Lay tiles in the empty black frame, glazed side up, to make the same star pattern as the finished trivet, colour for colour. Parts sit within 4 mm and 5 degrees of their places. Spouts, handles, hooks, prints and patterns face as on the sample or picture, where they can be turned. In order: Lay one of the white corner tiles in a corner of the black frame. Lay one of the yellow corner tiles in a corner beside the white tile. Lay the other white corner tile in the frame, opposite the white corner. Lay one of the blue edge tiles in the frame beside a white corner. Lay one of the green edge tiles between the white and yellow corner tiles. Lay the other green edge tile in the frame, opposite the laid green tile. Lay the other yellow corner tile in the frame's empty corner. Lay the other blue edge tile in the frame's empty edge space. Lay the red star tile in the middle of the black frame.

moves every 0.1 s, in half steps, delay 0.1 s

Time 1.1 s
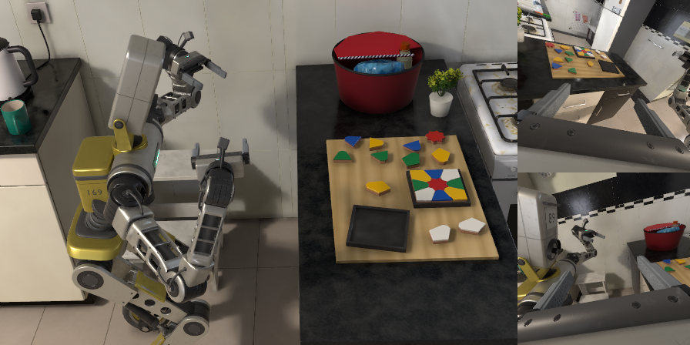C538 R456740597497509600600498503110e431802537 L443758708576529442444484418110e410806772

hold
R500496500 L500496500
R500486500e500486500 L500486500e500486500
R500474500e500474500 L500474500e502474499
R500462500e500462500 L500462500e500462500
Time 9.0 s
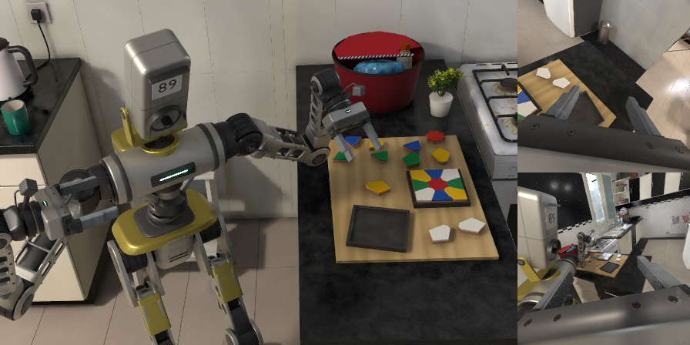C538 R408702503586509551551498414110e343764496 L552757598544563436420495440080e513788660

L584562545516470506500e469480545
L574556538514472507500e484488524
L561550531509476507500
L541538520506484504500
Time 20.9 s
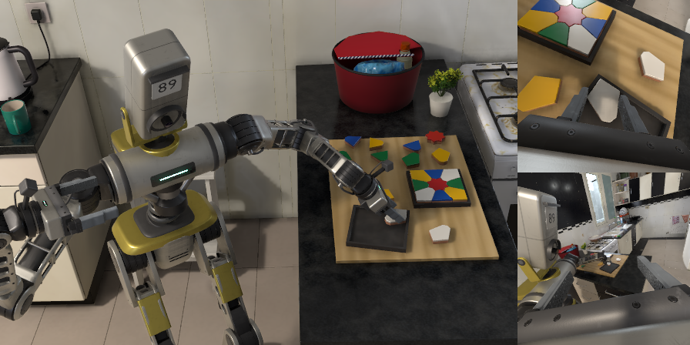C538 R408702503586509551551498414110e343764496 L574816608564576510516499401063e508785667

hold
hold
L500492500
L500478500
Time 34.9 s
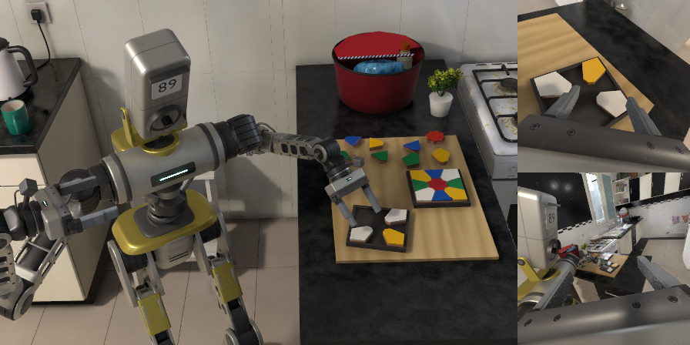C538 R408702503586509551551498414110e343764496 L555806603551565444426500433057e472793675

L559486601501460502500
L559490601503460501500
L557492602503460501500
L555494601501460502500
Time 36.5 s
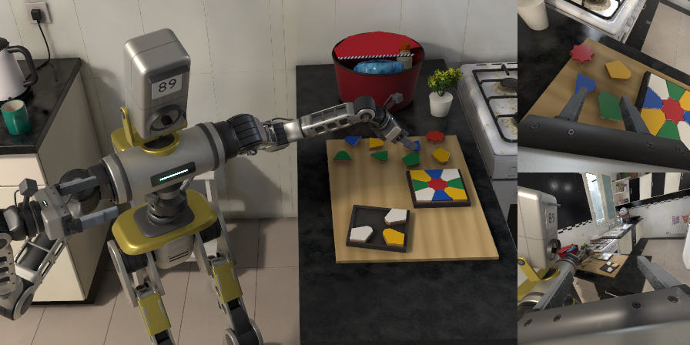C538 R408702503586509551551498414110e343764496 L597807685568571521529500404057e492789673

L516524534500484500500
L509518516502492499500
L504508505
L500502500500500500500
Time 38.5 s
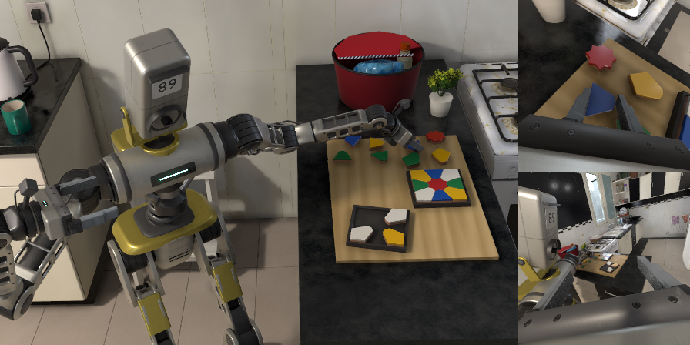C538 R408702503586509551551498414110e343764496 L603818692565571527538500408044e496790671

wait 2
L500486500
L498470496500502500500
L487458473500506500500
L473456446500512500500
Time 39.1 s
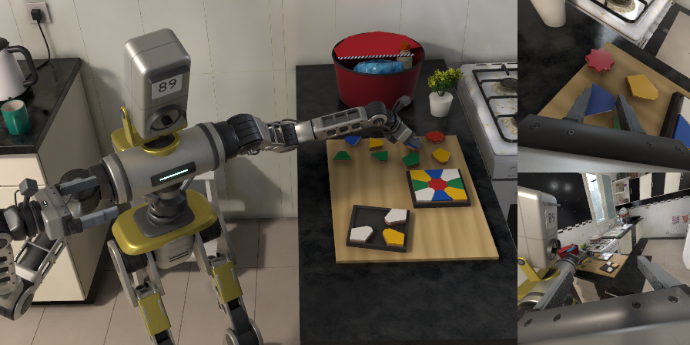C538 R408702503586509551551498414110e343764496 L601811688566571525535500406044e495789672

L461462421500518500500
L455472406500520500500
L452482401500522500500
L452488399500524500500
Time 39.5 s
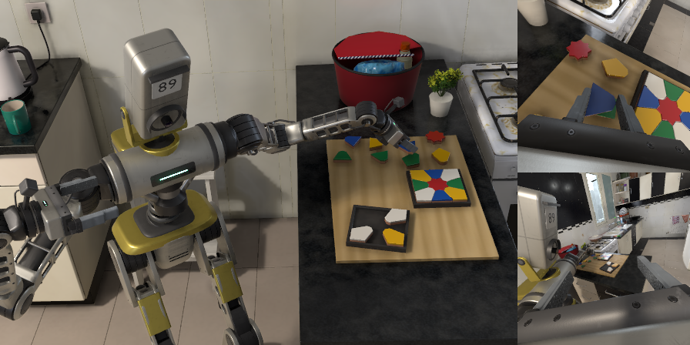C538 R408702503586509551551498414110e343764496 L593806671569570517523500403044e487792673

L451494397499524503500
L450496395499522503500
L450498395500522500500
L451500397500524500500e483506501
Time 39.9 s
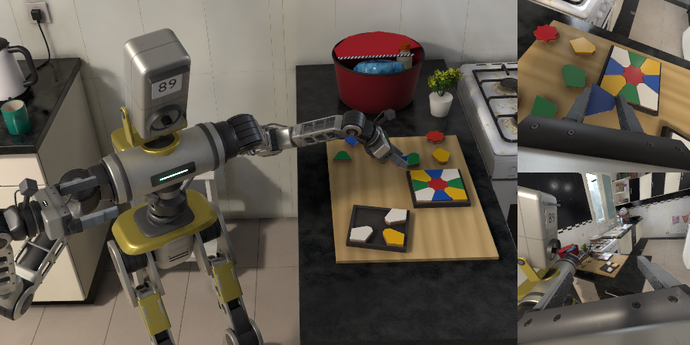C538 R408702503586509551551498414110e343764496 L581805647571570504505501400044e482794672

L451502397498524501500e489504500
L451504397498524501500
L451506397500524500500
L452510399500522500500
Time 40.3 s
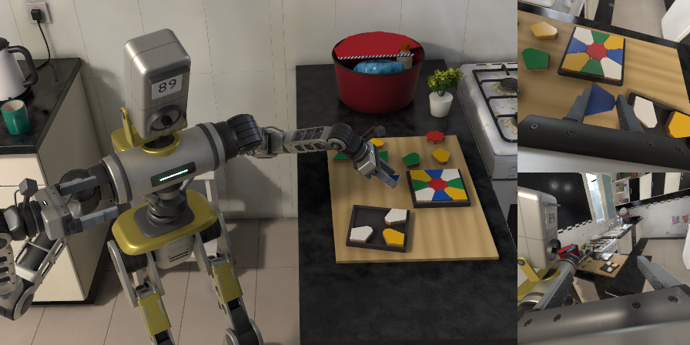C538 R408702503586509551551498414110e343764496 L570806625570570492488501401044e481796672

L459514411498520501500
L466518428498516501500
L477518451500512500500
L487518473
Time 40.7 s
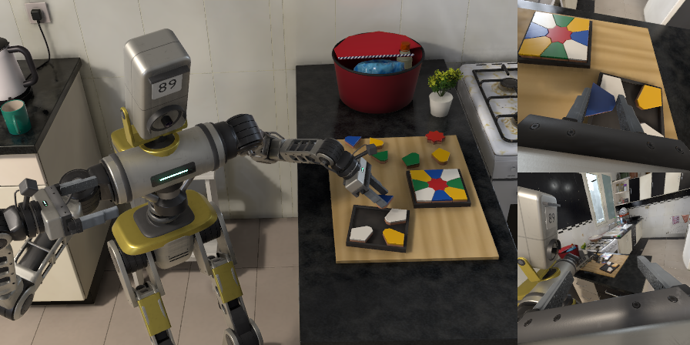C538 R408702503586509551551498414110e343764496 L564809611569571484477500403044e481798669

L494510490
hold
L500500500
hold
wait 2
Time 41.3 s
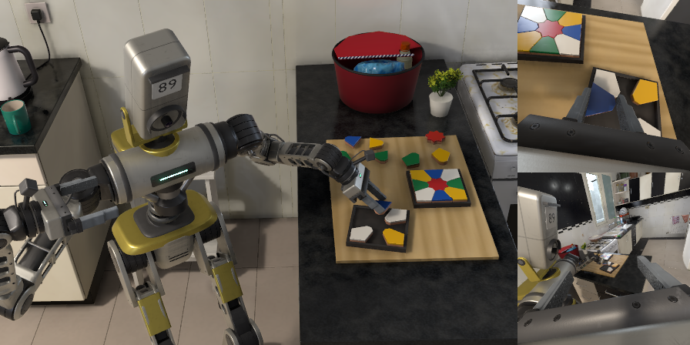C538 R408702503586509551551498414110e343764496 L564810610569571484477500403044e481799669

L500506500
L500512500
L500514500
L500514500
L500514500e497498503
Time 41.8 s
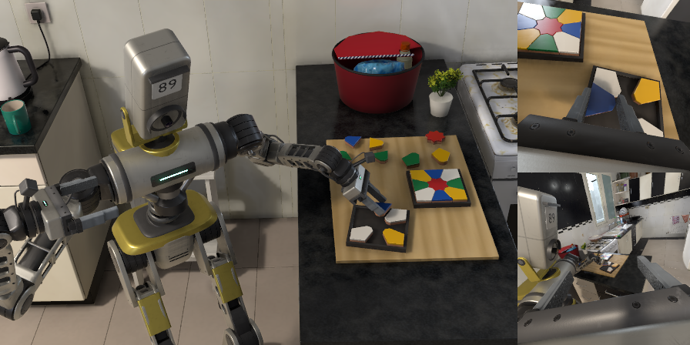C538 R408702503586509551551498414110e343764496 L564813610569571484477500403044e479799668

L501514502e495496504
L501514502
L500512500
L500508500
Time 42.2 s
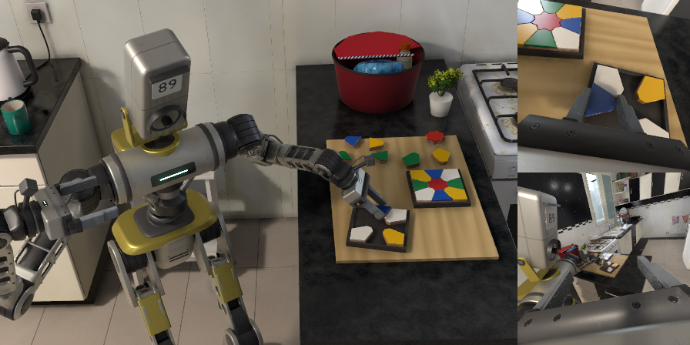C538 R408702503586509551551498414110e343764496 L564816611569571484477500403044e478799669

L500506500
hold
hold
L500502500501500502510
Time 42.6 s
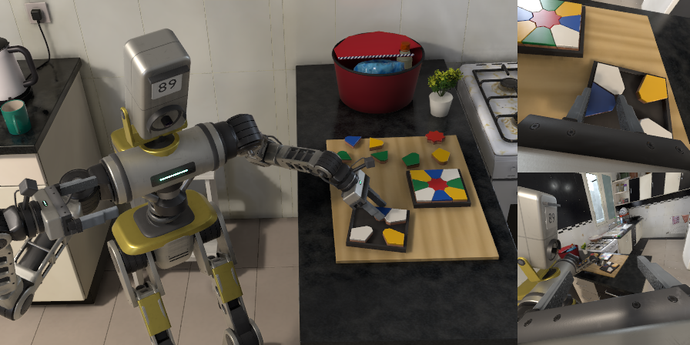C538 R408702503586509551551497414110e343764496 L564816611569570484477500403044e478799669

L500502500501500502509
hold
hold
L500494500
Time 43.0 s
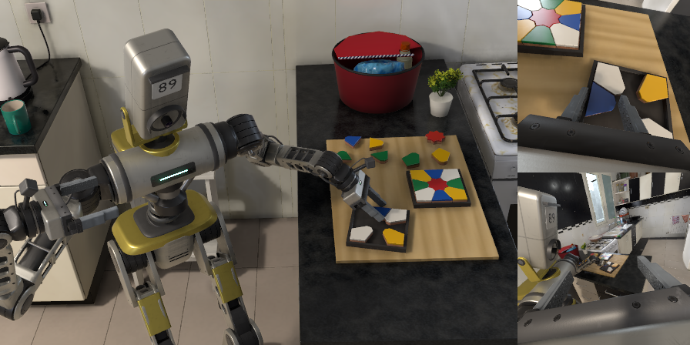C538 R408702503586509551551498414110e343764496 L564817611569571484477500403053e478799669

L500482500
L503468512500498500500
L509458533500494500500
L516460560500488500504
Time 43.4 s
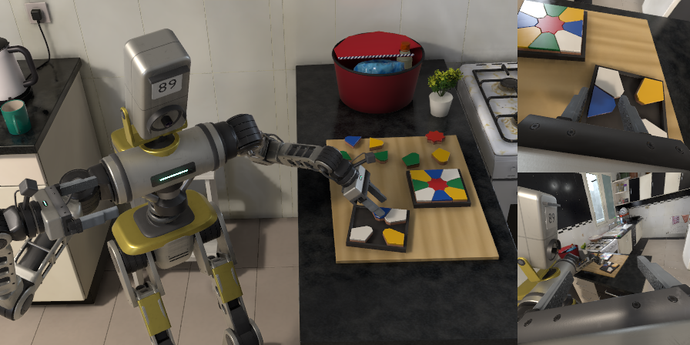C538 R408702503586509551551498414110e343764496 L565811614569571486479500402053e480798670

L522470584500484500500
L524480598500482500500
L521486602500480500500
L517492603500480500500e470486517
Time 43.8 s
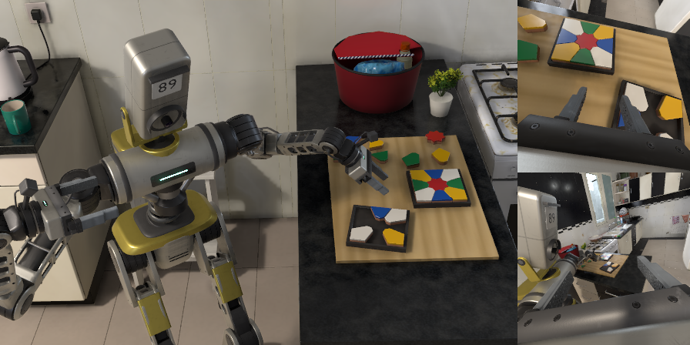C538 R408702503586509551551498414110e343764496 L569806633570571494492500400057e475795673

L515496604500480500500
L513498605502480499500
L509502605502480499500
L507506605500480500500
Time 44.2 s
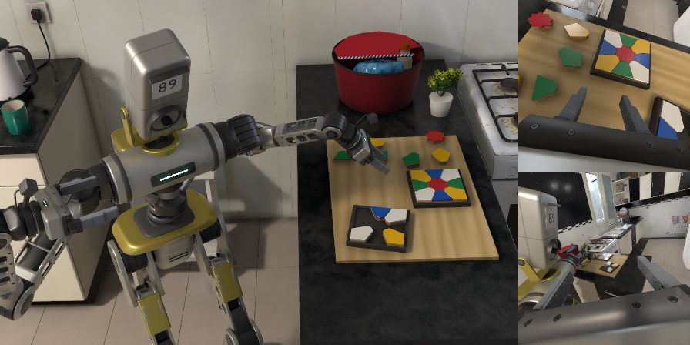C538 R408702503586509551551498414110e343764496 L572805659570571506508500400057e470793676

L504510604500480500500
L503514592502480499500
L502518577502482499500
L501520554500488500500
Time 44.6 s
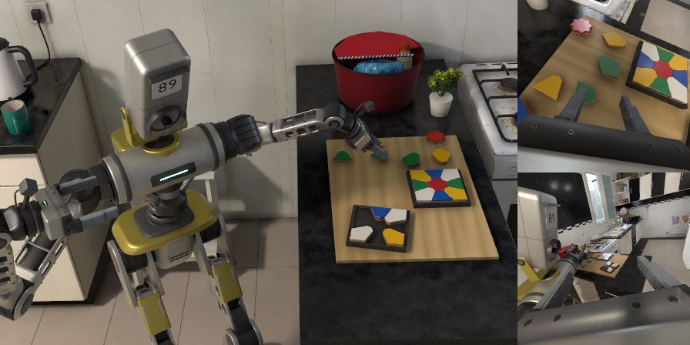C538 R408702503586509551551498414110e343764496 L572808676569571515520500402057e466792676

L500520532500494500500
L499516513
L500508504500498500500
hold
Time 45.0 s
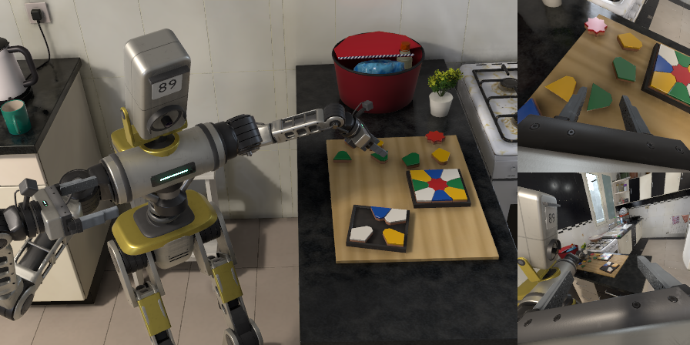C538 R408702503586509551551498414110e343764496 L572811680568571517523500403057e465793675

hold
L504510500
L512518502
L512526502
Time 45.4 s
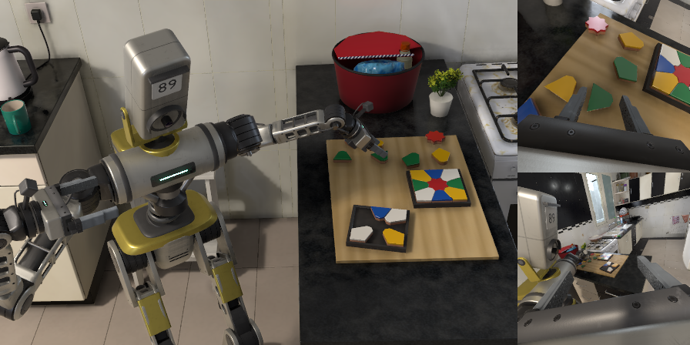C538 R408702503586509551551498414110e343764496 L574814680568571517523500403057e466794675

L509526501
L507520501
L504514500
hold
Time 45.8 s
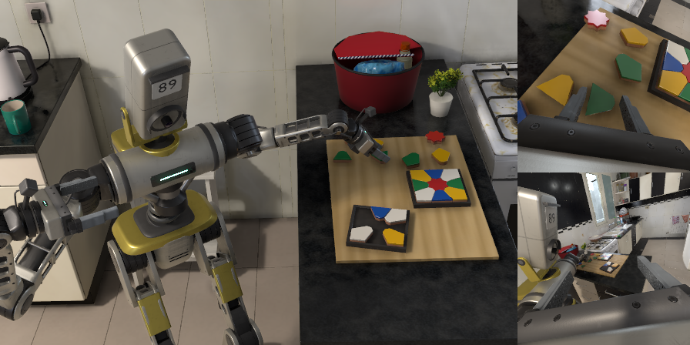C538 R408702503586509551551498414110e343764496 L575818680568571517523500403057e467795674

hold
L498500501
L500500500500500500476
L500500500
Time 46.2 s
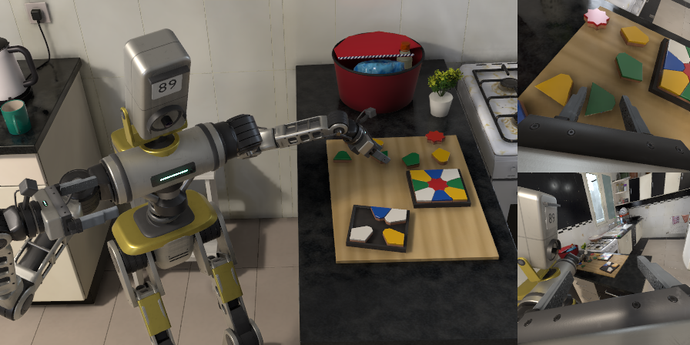C538 R408702503586509551551498414110e343764496 L575818681568571517523500403044e467795674

hold
hold
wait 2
L500484500
L500468496500504500500
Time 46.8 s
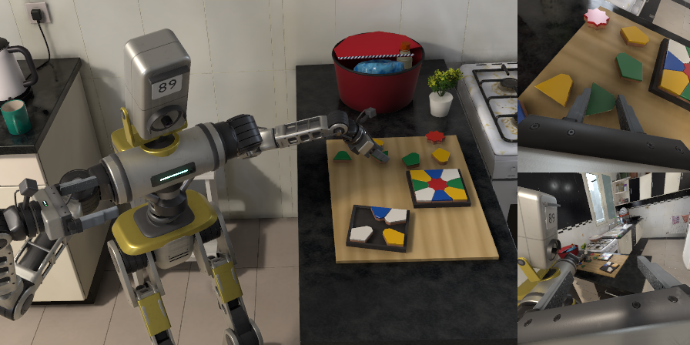C538 R408702503586509551551498414110e343764496 L575816680568571516523500403044e467795674

L500462478500516500500
L497464462500526500500e499488509
L498470449499534498500e499500498
L498478442499538498500e501502497
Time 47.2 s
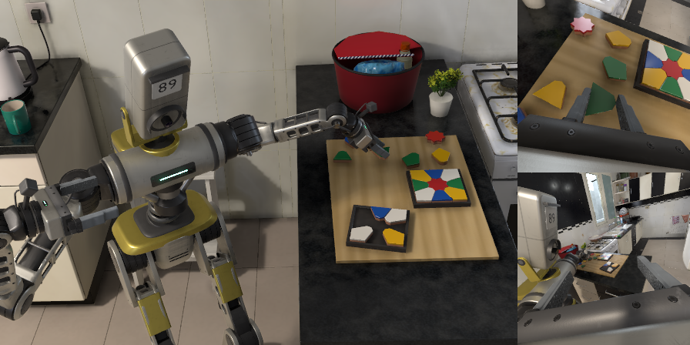C538 R408702503586509551551498414110e343764496 L574809673570571505507500400044e467793676

L498486442500540500500e506510493
L496490443500540500500e510512492
L497490441500540500500e510502498
L497492441500540500500
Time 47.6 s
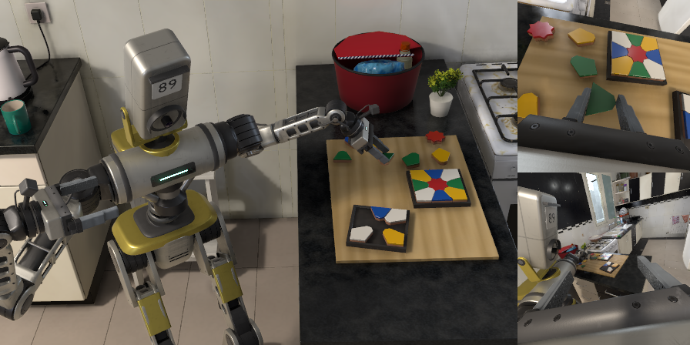C538 R408702503586509551551498414110e343764496 L574807661569571484477500403044e469794675

L498494442500540500500
L496494443500540500500
L496496443500540500500
L496496443500538500500
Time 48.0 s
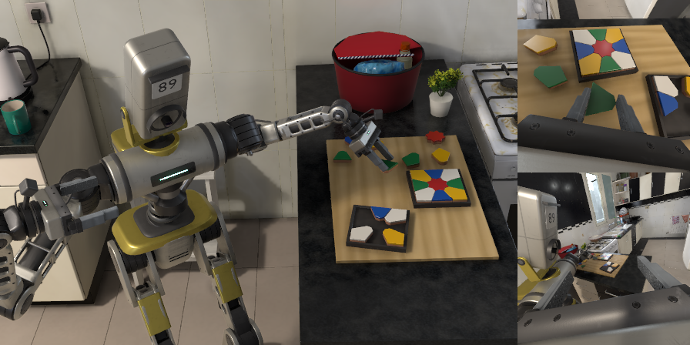C538 R408702503586509551551498414110e343764496 L573805647560571462446500416044e472792676

L498496442500538500500
L498498442500540500500
L498498442500540500500
L495498441500540500500
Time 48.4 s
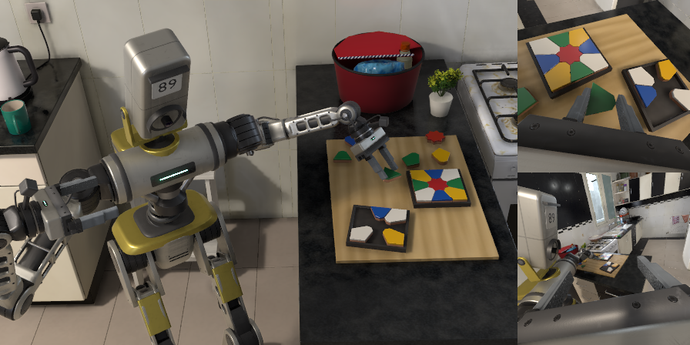C538 R408702503586509551551498414110e343764496 L573805636548571449427501432044e479790677

L495500441500540500500
L496500443498538501500
L498500442498538501500
L498502442500540500500
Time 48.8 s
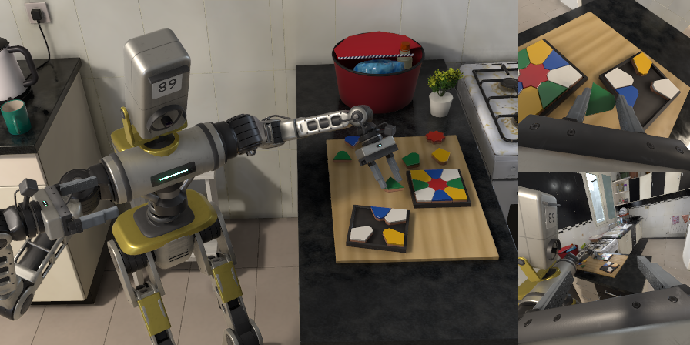C538 R408702503586509551551498414110e343764496 L572805624531570436410500456044e488788676

L498502442502540499500
L496502443500538500500
L496504443500538500500
L496506443500540500500
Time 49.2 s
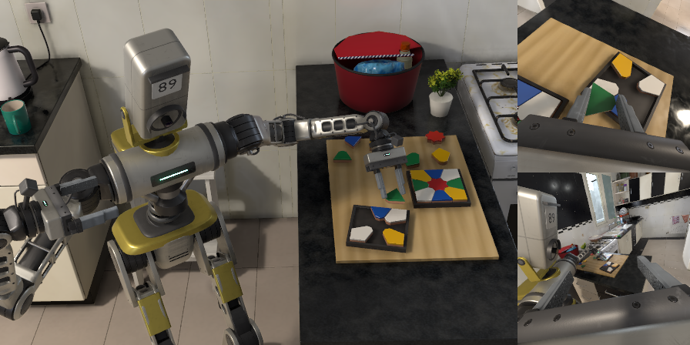C538 R408702503586509551551498414110e343764496 L571806610509571430401500488044e499785672

L496506443500540500500
L498508442500538500500
L498510449500534500500
L498512458500528500500
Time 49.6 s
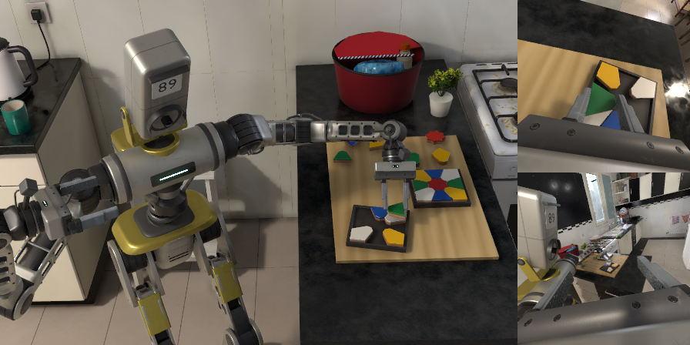C538 R408702503586509551551498414110e343764496 L571808598489571430401500515044e511782667

L497514471500520500500
L499514481500512500500
L501510491500506500500
hold
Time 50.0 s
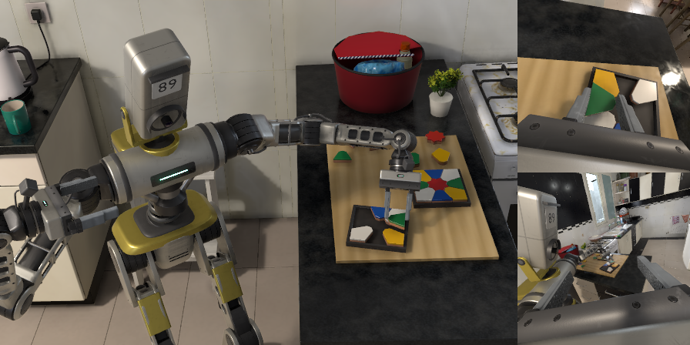C538 R408702503586509551551498414110e343764496 L571810594484571431403500523044e515780664

hold
hold
L500506500
L500510500
L500514500
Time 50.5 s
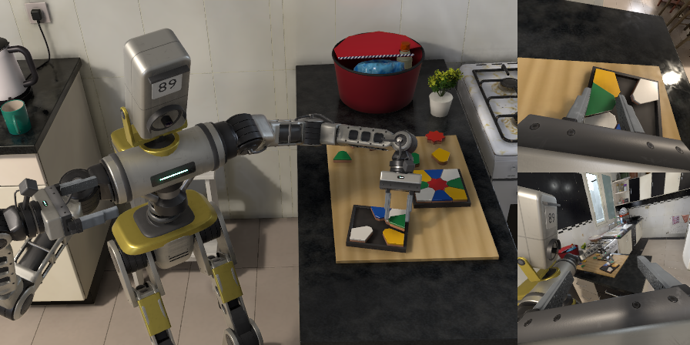C538 R408702503586509551551498414110e343764496 L571811594484571431403500523044e515780664

L500514500
L500514500
L500514500
L500514500
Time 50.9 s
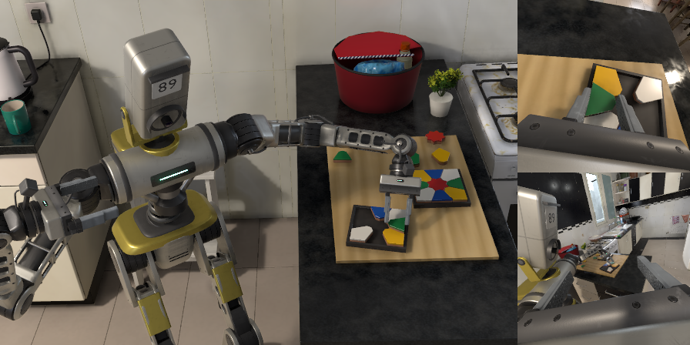C538 R408702503586509551551498414110e343764496 L571815594484571431403500523044e515781664

L500512500
L500508500
L500504500
hold
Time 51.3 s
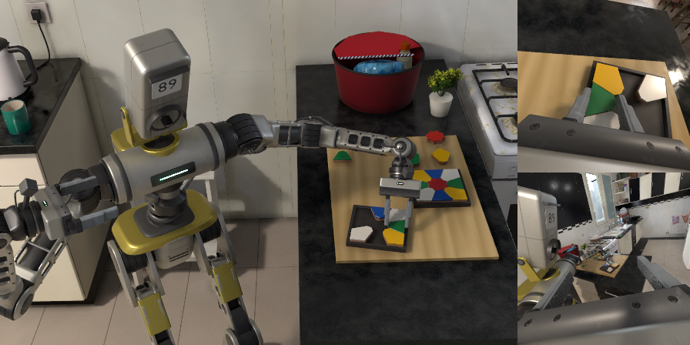C538 R408702503586509551551497414110e343764496 L571816594484571431403500523044e515782663

hold
L500504500500500500510
L500504500500500500509
L500502500
hold
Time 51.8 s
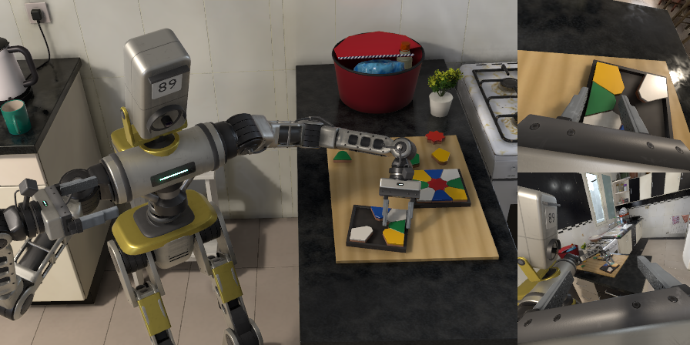C538 R408702503586509551551498414110e343764496 L571817594484571431403500523053e515782663

L500490500
L500478500
L496466512500492500500
L489460535500480500500
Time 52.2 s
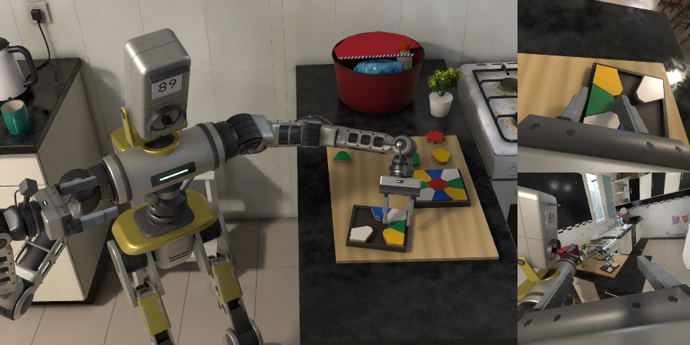C538 R408702503586509551551498414110e343764496 L570811596487571431402500519053e514781665

L482464555500470500504
L478472568500464500500
L478482572500462500500
L478488572500462500500
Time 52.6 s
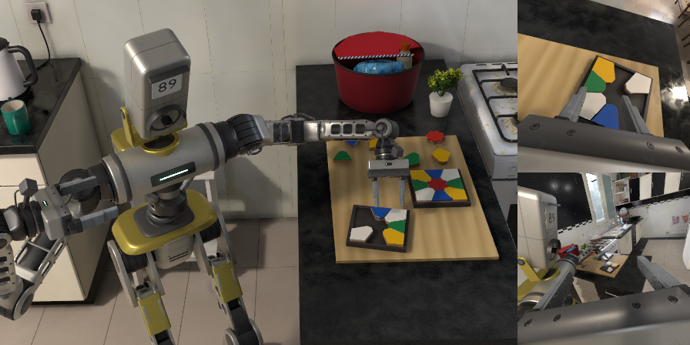C538 R408702503586509551551498414110e343764496 L566806609503571430400501496057e499785673

L477490570500462500500
L477492570500462500500
L478494572500462500500e422518511
L478496572498462501500e429530495
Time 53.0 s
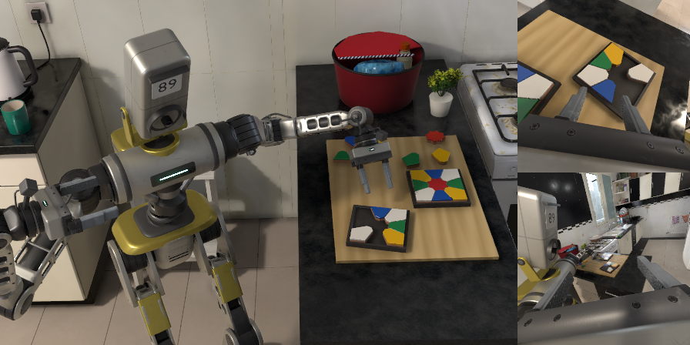C538 R408702503586509551551498414110e343764496 L561804624523571433405501468057e482788677

L477498570498462501500e432534487
L477500570500462500500e433522491
L475500571501462502500e435510495
L476500573501462502500
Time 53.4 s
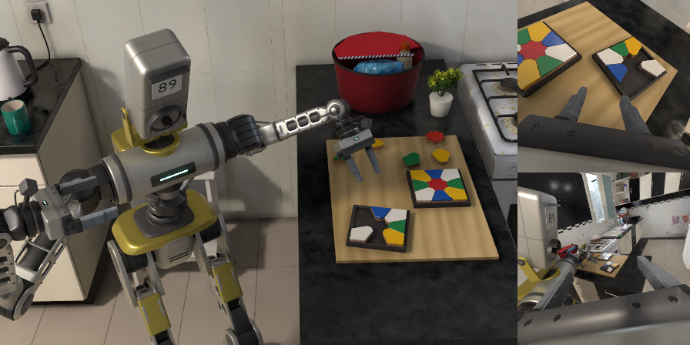C538 R408702503586509551551498414110e343764496 L556804640541571442419500442057e467793675

L478500572500462500500
L480502571500462500500
L477504570500462500500
L478504572500462500500
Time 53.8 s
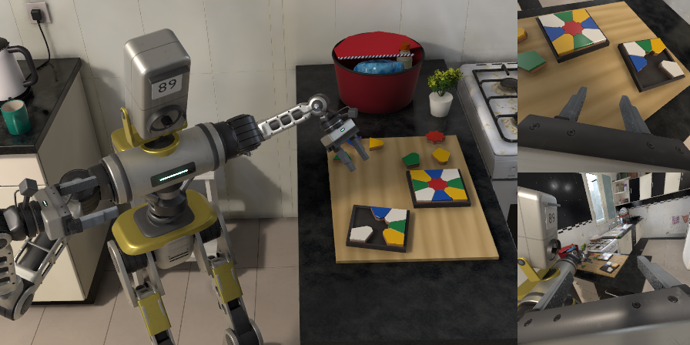C538 R408702503586509551551498414110e343764496 L551804655556571456438500421057e454794673

L478506572500462500500
L478508572500462500500
L477508570500462500500e463508479
L477510570500460500500e468510476
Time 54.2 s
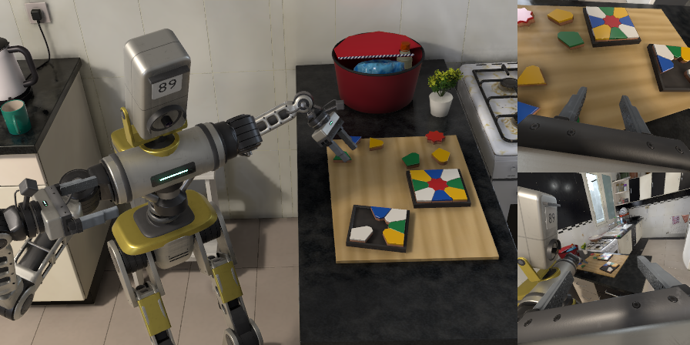C538 R408702503586509551551498414110e343764496 L545806672567570476466500406057e445794669

L479516565500464500500
L481518560502468499500
L486520545500476500500
L490520528500484500500
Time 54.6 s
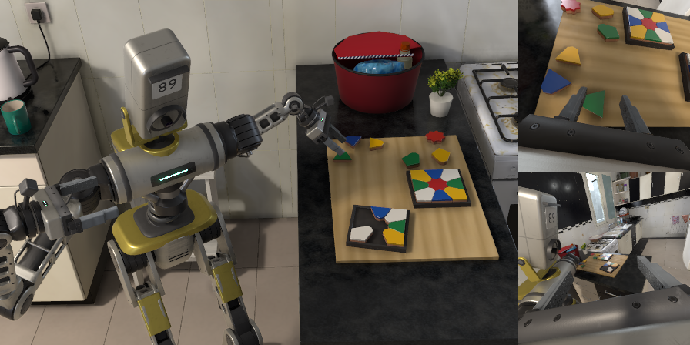C538 R408702503586509551551498414110e343764496 L542809683570570490486500401057e440796665

L495516515501492502500
hold
L501502502
hold
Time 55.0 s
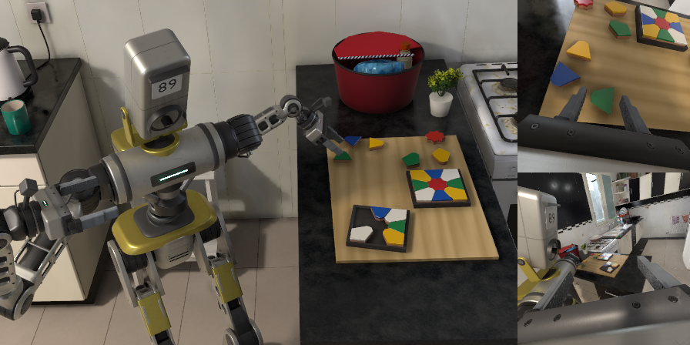C538 R408702503586509551551498414110e343764496 L541811685570571492489500401057e439797664

hold
L506508500
L512518497
L512524497
L509526501
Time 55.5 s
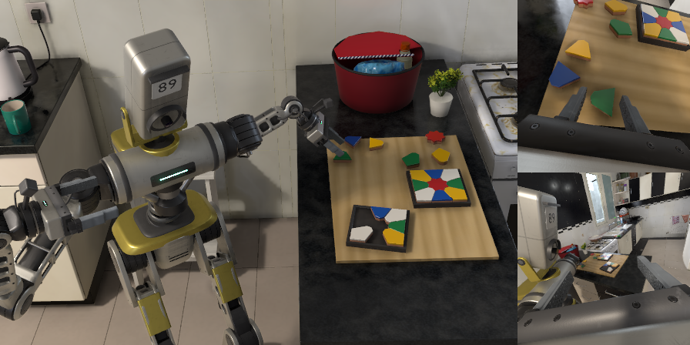C538 R408702503586509551551498414110e343764496 L543815685570571492489500401057e440798664

L506522500
L504514498
L500506500
hold
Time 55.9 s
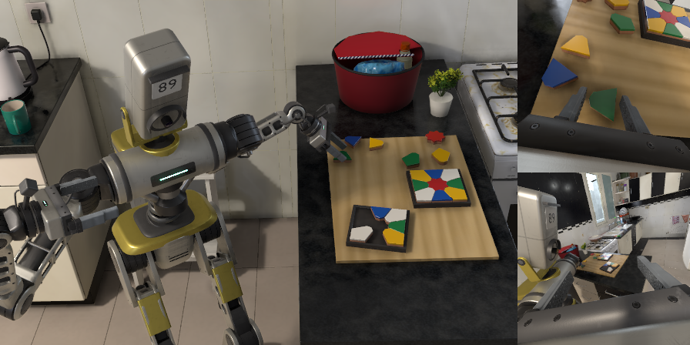C538 R408702503586509551551498414110e343764496 L544818685570571492489500401057e441799663

hold
L500500500499498498476
hold
L500500500500500500500
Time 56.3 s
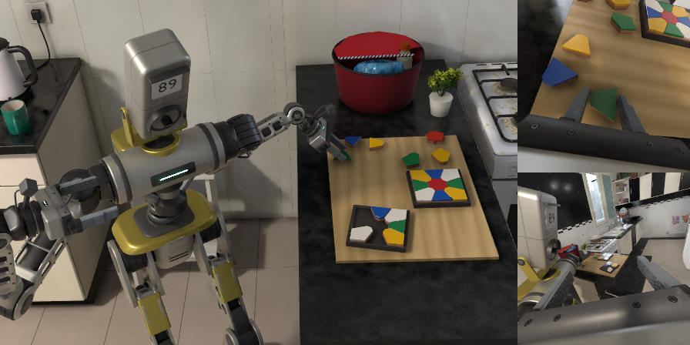C538 R408702503586509551551498414110e343764496 L544818685571570493490500401044e441799662

hold
hold
hold
L500486500
L501470497500502500500
